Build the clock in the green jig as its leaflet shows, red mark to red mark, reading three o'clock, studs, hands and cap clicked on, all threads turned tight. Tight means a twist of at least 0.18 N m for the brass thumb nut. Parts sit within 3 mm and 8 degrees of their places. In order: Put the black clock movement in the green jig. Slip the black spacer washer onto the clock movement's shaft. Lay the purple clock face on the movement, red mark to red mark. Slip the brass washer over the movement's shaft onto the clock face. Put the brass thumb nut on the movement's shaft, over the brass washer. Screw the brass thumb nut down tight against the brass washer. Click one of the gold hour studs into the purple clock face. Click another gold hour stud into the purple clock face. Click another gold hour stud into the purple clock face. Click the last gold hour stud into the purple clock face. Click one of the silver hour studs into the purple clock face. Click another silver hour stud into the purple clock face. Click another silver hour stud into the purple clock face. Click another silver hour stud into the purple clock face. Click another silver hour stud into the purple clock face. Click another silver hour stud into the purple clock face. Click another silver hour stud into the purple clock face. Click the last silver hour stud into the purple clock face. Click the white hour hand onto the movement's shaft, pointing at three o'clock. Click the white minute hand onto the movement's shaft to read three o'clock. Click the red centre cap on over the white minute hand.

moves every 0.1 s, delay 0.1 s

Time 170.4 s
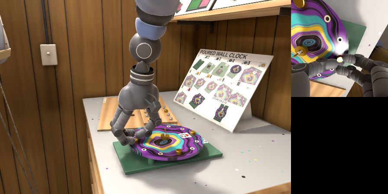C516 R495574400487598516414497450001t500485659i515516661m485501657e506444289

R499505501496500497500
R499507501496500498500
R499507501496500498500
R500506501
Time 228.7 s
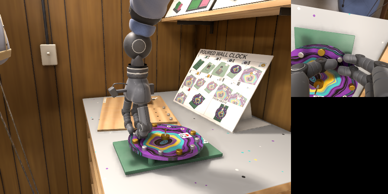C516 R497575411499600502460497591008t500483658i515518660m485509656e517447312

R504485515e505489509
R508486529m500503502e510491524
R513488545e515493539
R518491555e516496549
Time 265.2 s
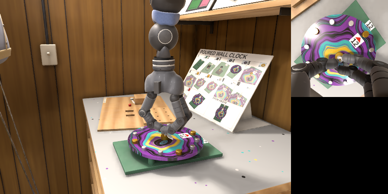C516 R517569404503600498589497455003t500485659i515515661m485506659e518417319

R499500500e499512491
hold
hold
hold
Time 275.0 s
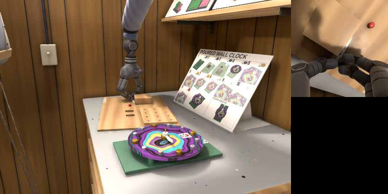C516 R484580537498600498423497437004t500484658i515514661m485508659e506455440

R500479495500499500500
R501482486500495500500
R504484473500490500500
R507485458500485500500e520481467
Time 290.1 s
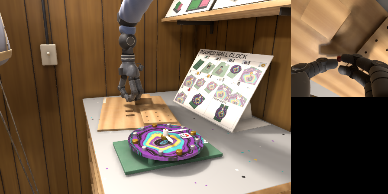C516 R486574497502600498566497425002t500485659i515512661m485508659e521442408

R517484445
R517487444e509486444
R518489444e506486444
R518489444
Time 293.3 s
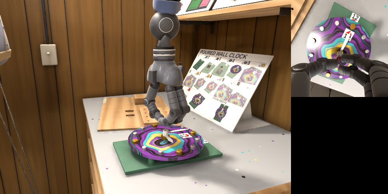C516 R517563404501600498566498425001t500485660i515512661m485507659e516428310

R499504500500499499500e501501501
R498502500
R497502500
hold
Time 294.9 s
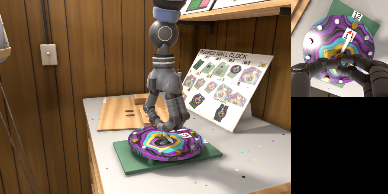C516 R517568404502600498567497426000t500486659i515513661m485503656e517430311

R499505501
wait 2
R500503500t500507497i500490496
R500501500t500502499i500496499
R499499500t500499500i500501500m500501500
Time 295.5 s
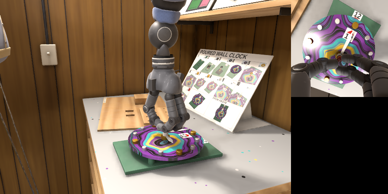C516 R517568404502600498567497426000t500486659i515513661m485502656e517430311

R499498500t500498500i500502500m500502500
Rt500496500i500504500m500504500
R499497501t500495500i500505500m500505500
R499493501t500489500i500511500m500518502
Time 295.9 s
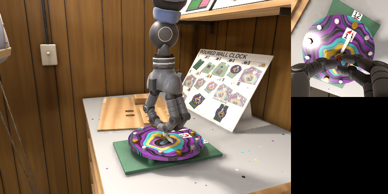C516 R517568404502600498567497426004t500483659i515516661m485504656e517430311

R498487501t500482501i500518500m500521503
R497482500t500483501i500517501m500526504
R496477500t500489501i500511501m500518503
R493469499
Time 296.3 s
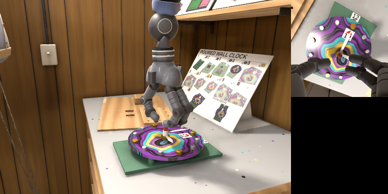C516 R516562404502600498567497426042t500466660i515533661m485528660e516428310

R489464498m500504501e493479490
R489467498e493479491
R491473499
R495481500
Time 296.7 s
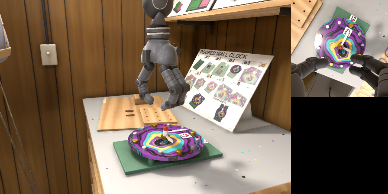C516 R513548402503600498567497426050t500463660i515535662m485535661e513419306

R497486501
R498491501
R499494501
R499496500
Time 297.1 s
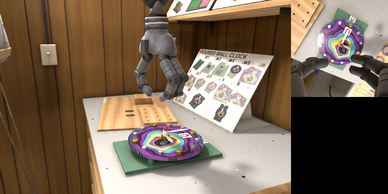C516 R512543402502600498567497426050t500463660i515535662m485535661e512416305

hold
hold
hold
hold
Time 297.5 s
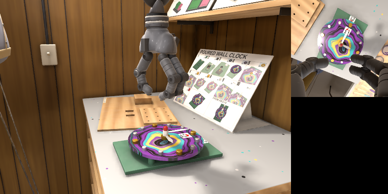C516 R512543402502600498567497426050t500463660i515535662m485535661e512415305

hold
hold
hold
hold
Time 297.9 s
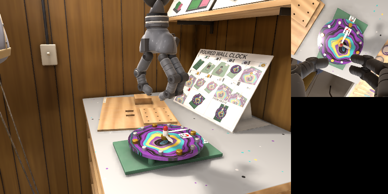C516 R512543402502600498567497426050t500463660i515535662m485535661e512415305

done
